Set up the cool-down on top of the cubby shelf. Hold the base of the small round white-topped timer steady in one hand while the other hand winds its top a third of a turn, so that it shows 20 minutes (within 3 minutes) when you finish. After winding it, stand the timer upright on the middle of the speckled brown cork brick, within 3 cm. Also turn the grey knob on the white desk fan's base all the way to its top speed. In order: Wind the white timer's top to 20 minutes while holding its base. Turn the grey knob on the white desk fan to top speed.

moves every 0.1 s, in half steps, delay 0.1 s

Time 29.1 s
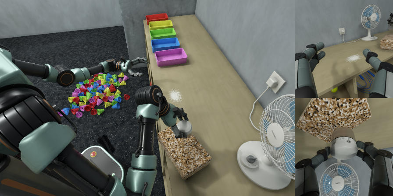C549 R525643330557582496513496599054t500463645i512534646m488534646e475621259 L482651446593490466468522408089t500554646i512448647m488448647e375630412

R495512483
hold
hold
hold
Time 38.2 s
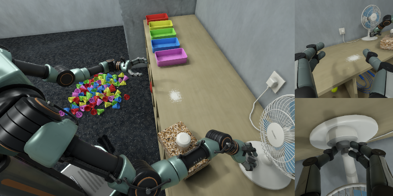C549 R598675309576564487528485595023t500479645i512521646m488517645e482624279 L482651446593490466468522408089t500554646i512448647m488448647e375630412

R498498507500540500500
R498498507500528500500t500505498i500497499
R497498505500518500500t500502499i500499500
R497498505500510500500t500499500i500501500m500501500
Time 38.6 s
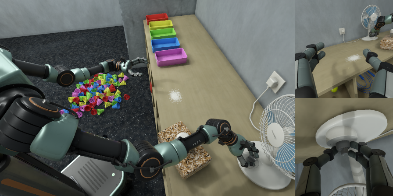C549 R598675309570564468552485584023t500479645i512520646m488516645e485624294 L482651446593490466468522408089t500554646i512448647m488448647e375630412

R497498505501508502500t500499500i500503500m500503500
R497498505502506501500t500501500i500501500m500501500
R497498503502506499500t500500499i500502500m500502500
R495500503500506500500t500498499i500504500m500504500
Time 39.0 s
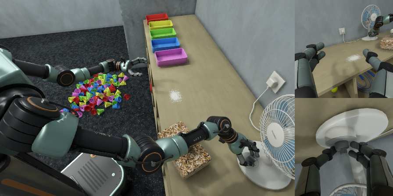C549 R598675309568564464557485581027t500476646i512522646m488518645e486623298 L482651446593490466468522408089t500554646i512448647m488448647e375630412

Rt500490500i500510501m500512501
Rt500489500m500512501
Rt500490500m500510501
R497498497t500493500
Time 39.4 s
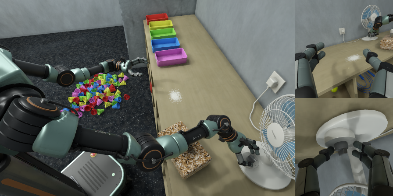C549 R598675310567564463559485580044t500468645i512530647m488528646e486623300 L482651446593490466468522408089t500554646i512448647m488448647e375630412

Rt500495500
R497498497500498500500
R497498497500488500500t500501500
R497496497500476500500t500503500
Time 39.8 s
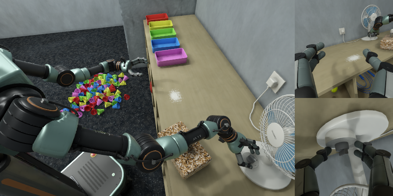C549 R597676309568564464557485581052t500462645i512532647m488531646e486623299 L482651446593490466468522408089t500554646i512448647m488448647e375630412

R497496495500462500500t500504500
R498496494500450500500
R497496495500436500500
R497496495502430499500
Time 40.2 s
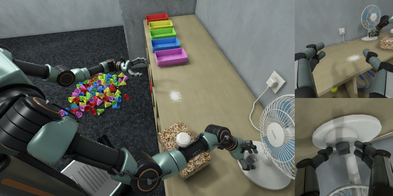C549 R598676309575564486530486594048t500466645i512532647m488531646e483625285 L482651446593490466468522408089t500554646i512448647m488448647e375630412

R497496497502438499500
R499496496502450499500
R499496496500454500500
R499496496500460500500
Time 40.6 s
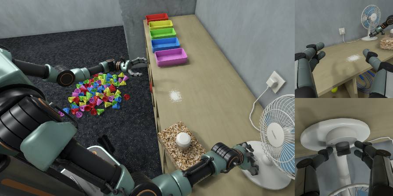C549 R597676309574564519487485598048t500466645i512532647m488532647e482620269 L482651446593490466468522408089t500554646i512448647m488448647e375630412

R499496496500464500500
R499494498500468500500
R498496499500470500500
R498496499500474500500
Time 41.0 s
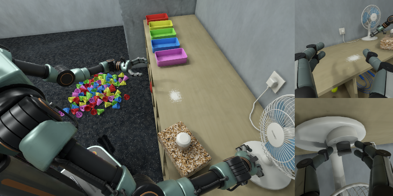C549 R598676309567564538462485591048t500466645i512532647m488532647e484616267 L482651446593490466468522408089t500554646i512448647m488448647e375630412

R498496501500480500500t500502500m500498500
Rt500510500m500489500
R496496501499496498500t500511500m500488500
Rt500511500m500490500
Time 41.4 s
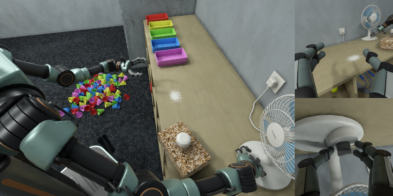C549 R598676309562564545452485586042t500470646i512532647m488526647e486615269 L482651446593490466468522408089t500554646i512448647m488448647e375630412

Rt500502499i500496499m500502499
Rt500504498i500493499m500503499
R495496503t500505497i500492498m500502499
Ri500495499
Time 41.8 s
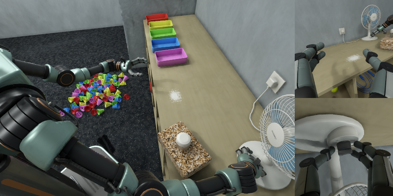C549 R598676309562564545451486586039t500471646i512529646m488524646e486615269 L482651446593490466468522408089t500554646i512448647m488448647e375630412

hold
hold
hold
R494496502501506502500
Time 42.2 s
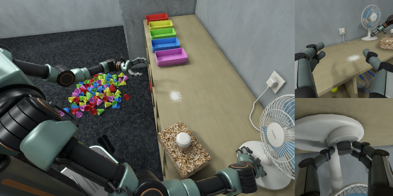C549 R598676309562564546451486586037t500471645i512526645m488523646e486615269 L482651446593490466468522408089t500554646i512448647m488448647e375630412

R494496502501514502500
R492498502500522500500
R494496502500528500500t500505500i500496500m500496500
R497498503500532500500t500504500
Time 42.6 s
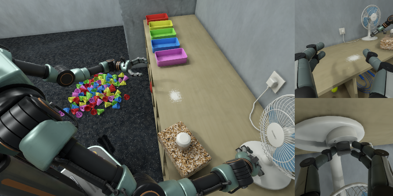C549 R597676309567564538462485591031t500476644i512525645m488523646e485616267 L481651446593490466468522408089t500554646i512448647m488448647e375630412

R497498503500536500500t500502500i500498500m500498500
R495498503500540500500t500502500i500499500m500499500
R495498505500544500500t500503499i500499500m500499500
R497498505502548499500t500504499
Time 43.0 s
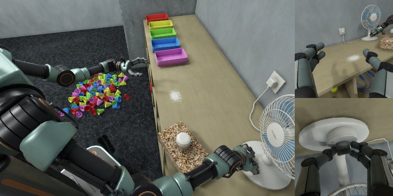C549 R597676309574565518488486598027t500477644i512522645m488520645e482619268 L482651446593490466468522408089t500554646i512448647m488448647e375630412

R497498505502556499500i500499500
R498498507500562500500t500506499i500497500m500497500
R498498507500558500500
R498496507500552500500i500497500
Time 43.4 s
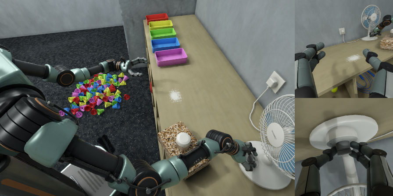C549 R598676309576564488528485595024t500478644i512521645m488518645e482624279 L482651446593490466468522408089t500554646i512448647m488448647e375630412

R496496507500540500500t500506499i500497500m500497500
R496498507500530500500t500505499m500498500
R497498505500518500500t500502500i500499500m500500499
R497498505500510500500t500500499i500501500m500502500
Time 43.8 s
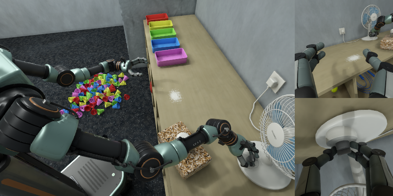C549 R598675309570564468553485584023t500478645i512520646m488515645e485624294 L482651446593490466468522408089t500554646i512448647m488448647e375630412

R497498505500508500500t500499499i500502499m500503500
R497498503501506502500t500502499i500500499m500501500
R497498503501506502500t500501500i500502500m500502501
R497498503500506500500t500497500i500505501m500505501
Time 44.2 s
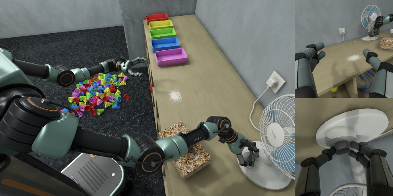C549 R598675309568564464557485581026t500476645i512521645m488517645e486623298 L482651446593490466468522408089t500554646i512448647m488448647e375630412

Rt500490500i500510501m500513501
Rt500489500i500509501m500513501
hold
Rt500496500
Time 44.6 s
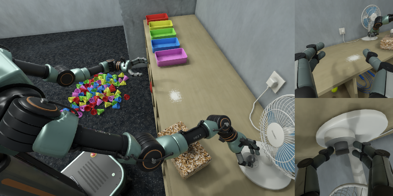C549 R598675310567564463559485580045t500467645i512530646m488529647e486623300 L482651446593490466468522408089t500554646i512448647m488448647e375630412

Ri500502500
hold
Rm500501500
Rt500500501
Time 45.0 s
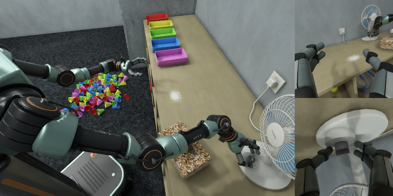C549 R598675310567564462559485580049t500466645i512532646m488531647e487622300 L482651446593490466468522408089t500554646i512448647m488448647e375630412

hold
hold
hold
R488490503
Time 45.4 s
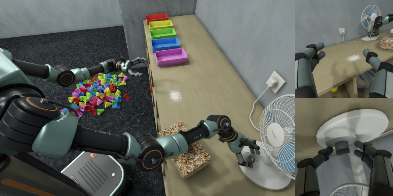C549 R597675309567564462559485579048t500466646i512532646m488532647e486622300 L482651446593490466468522408089t500554646i512448647m488448647e375630412

R479482507t500498500i500501500m500502500
R471470514t500499500
R461460518t500497500i500504500m500504500
R454454522
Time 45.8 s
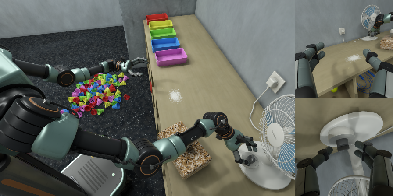C549 R593671312567564463559485580051t500465646i512533646m488533647e484625296 L482651446593490466468522408089t500554646i512448647m488448647e375630412

R449450526t500497500i500504500m500504500
R451454525t500496500i500505500m500504500
R456458522m500504500
R467466517t500495500i500505500m500505500
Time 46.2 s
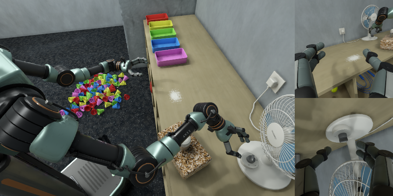C549 R583662317567564463559485580059t500461646i512538646m488537647e480629291 L482651446593490466468522408089t500554646i512448647m488448647e375630412

R476476512
R487486505
R494494502
hold
